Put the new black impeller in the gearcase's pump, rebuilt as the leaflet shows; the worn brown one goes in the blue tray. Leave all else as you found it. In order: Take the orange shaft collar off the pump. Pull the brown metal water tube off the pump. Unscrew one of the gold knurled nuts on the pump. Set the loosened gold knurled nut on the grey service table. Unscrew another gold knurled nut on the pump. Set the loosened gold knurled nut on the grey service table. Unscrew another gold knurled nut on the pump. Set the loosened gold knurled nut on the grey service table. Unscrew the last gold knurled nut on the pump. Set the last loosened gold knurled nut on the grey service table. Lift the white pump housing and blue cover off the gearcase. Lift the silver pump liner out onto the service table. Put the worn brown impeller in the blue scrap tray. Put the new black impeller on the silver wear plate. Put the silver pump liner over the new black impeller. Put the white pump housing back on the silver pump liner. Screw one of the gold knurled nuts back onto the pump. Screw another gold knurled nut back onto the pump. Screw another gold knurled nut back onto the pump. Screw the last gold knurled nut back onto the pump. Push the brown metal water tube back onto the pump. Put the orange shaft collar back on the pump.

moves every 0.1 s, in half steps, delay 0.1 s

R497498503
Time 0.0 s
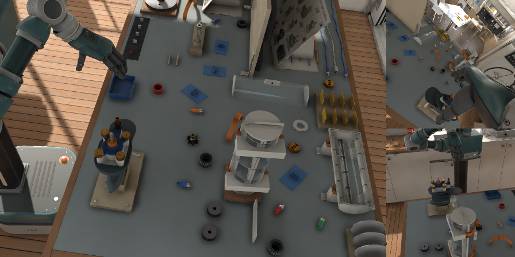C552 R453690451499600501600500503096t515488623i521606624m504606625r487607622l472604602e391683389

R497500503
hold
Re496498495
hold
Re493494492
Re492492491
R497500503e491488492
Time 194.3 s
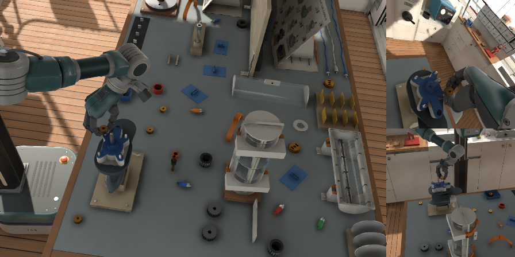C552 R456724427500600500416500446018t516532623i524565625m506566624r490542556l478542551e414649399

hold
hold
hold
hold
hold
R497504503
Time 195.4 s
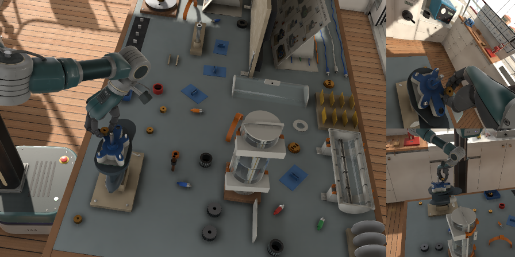C552 R456727428500600500416500446018t516532623i524565625m506565624r490542556l478542551e416650400

R497498503
hold
R497500503
R497504503
R497508503500508500500
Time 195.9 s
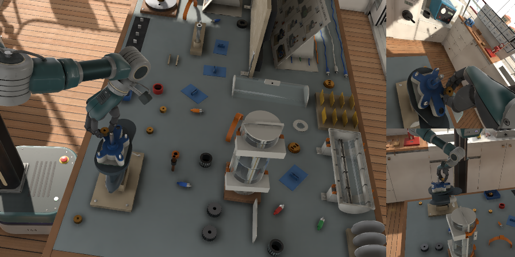C552 R456727428500600500416500446018t516532623i524565625m506565624r490542556l478542551e416650400

R497506503500546500500
R497504503500580500500
R496504501500562500500
R497502503502526499500
R495502504
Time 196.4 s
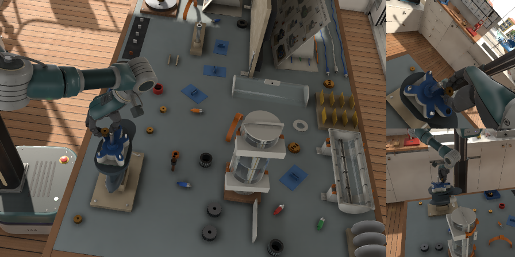C552 R457728427500600500401500484018t516532623i524565625m506565624r490542556l478542551e415653399

R495504504500500500500
Rt501511497i499495499m500497499
Rt500504499i500498500m500499500
R494502505497500497500t500499500i500501500m500501500
R490500519485500489500e504488505
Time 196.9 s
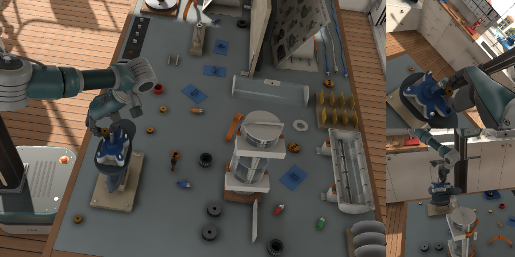C552 R457728427500600500401500484019t516531623i524565625m506565624r490542556l478542551e415653399

R484496533476500484500
R474492531481500487500
R468496512i500499500
R481498466t499498500r500500503l500498503
R503500431t499497501i500500501m500501501r500499504l500499503
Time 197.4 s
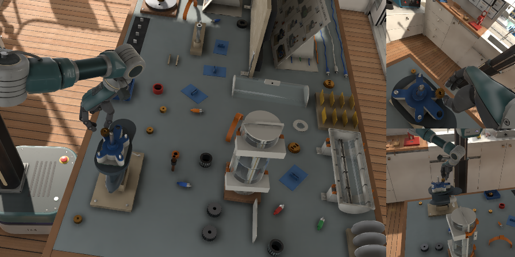C552 R452727431509599487402507484020t515530623i524566625m506565624r490542556l478542551e414650398

R532500443t505498501i500501500r500500503
R550502475t518502502r500500502l501500502
R529502536498502501500t513507500r500500502
R496498583t502502500r500498503l500500502e535494531
R465496570t498500500r500498503l500500502
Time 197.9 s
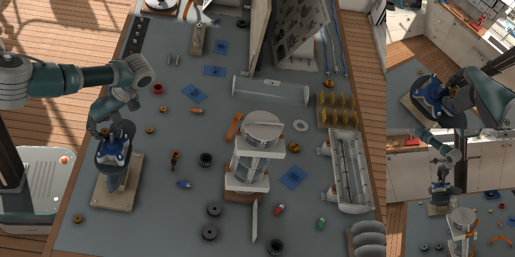C552 R458728426508599487401506485028t518528624i524567625m507573627r490542561l478541555e415651399

R452496521r500500502
R468498457r500500502
R497500423t499499500r500500502l500500501
R531500441m500501500
R545502479t513508500
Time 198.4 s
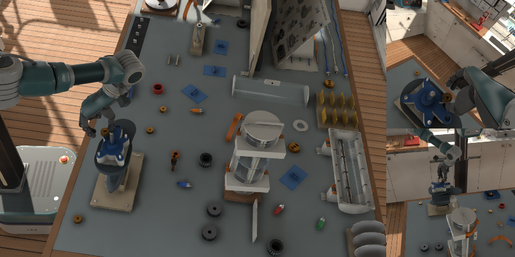C552 R454727424509599487402507484033t507519624i524567625m506567625r490540565l478541557e411651396

R529500546l501498502
R497498588t502501500r500500501e536492532
R464498568t499500500m499494498l500499501
R452498518
R468498457m500499500
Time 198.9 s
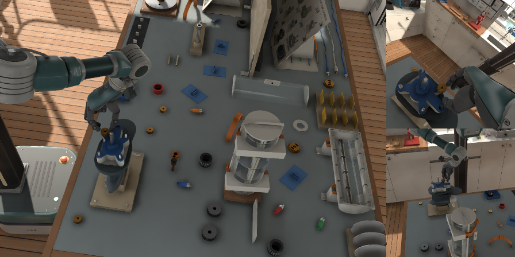C552 R454728433508599486401506484026t516527624i524568625m506568625r490540566l479539559e417650401

R497498423l501500501
R530500443
R545502482t513508500
R528500547t505505500
R497498588t501501500
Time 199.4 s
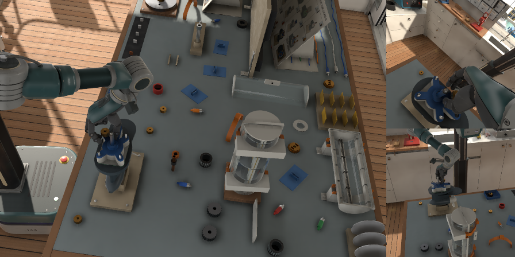C552 R459728423508599487401506485027t515526624i524567625m506569626r490540566l479539560e414651398

R466498567
R451498516m500496499e473492478
R466498455m500499500
R498498425
R530500443
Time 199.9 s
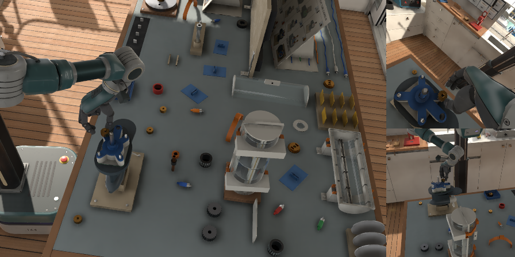C552 R452727428509599487402507484029t506523624i524567625m506567625r490540566l479539560e413650398

R544502481t512508500
R528500545
R497498588t501501500
R467498569
R452498518
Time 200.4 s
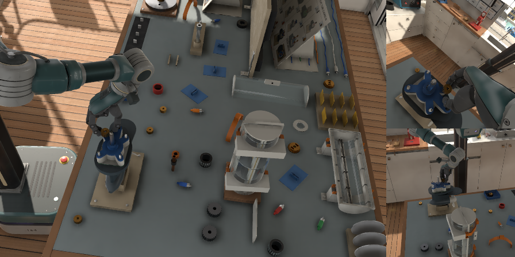C552 R457728432508599487401506484028t516527624i525571626m506568626r490540566l479539560e417651401

R466498455
R497498423e466498474
R530500443
R545502482t512509500
R529500546
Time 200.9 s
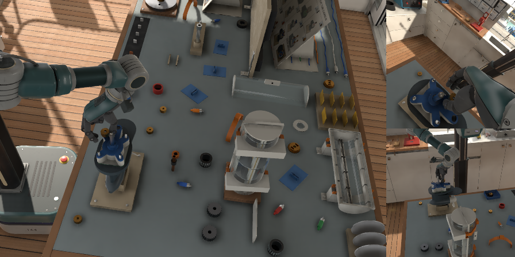C552 R456728422509599487401507484028t514525624i524567625m506567625r490540566l479539560e412651397

R497498588t501501500
R466496567
R452498518t499499500
R466500455
R497500423e466498474
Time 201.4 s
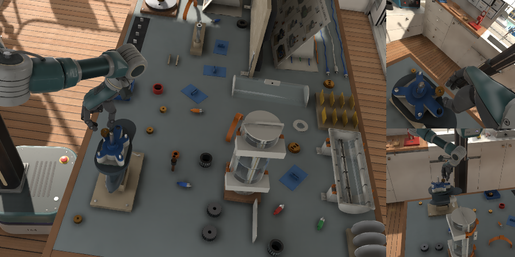C552 R452728432509599486402506484026t515527624i524567625m506567626r490540566l479539560e415651399

R530498443
R545500482t512509501
R529500546t504505500
R497498588
R466498567t500500499
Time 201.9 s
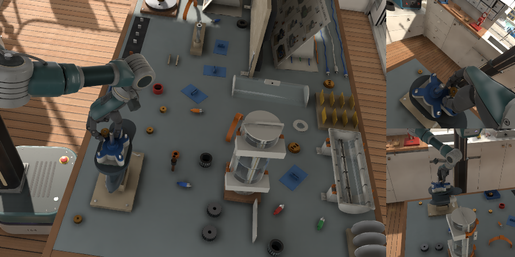C552 R458728427508599487401506485029t516527625i524568625m507573627r490540566l479539560e416651400

R452498518t499499500
R468500457
R497500423
R530498443e500498500
R545500482t512509500e528496523
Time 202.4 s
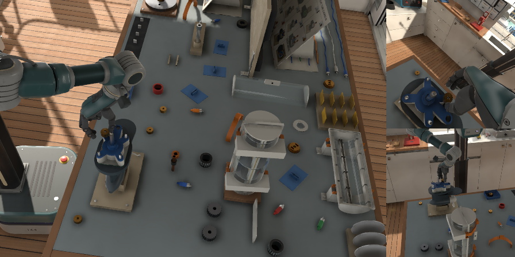C552 R454728424509599487402507484034t509519625i524567625m506567625r490540566l479539560e411651396

R531498548e540496534
R497498588t501502500e533498529
R466498567t499500500
R452498518
R466500455
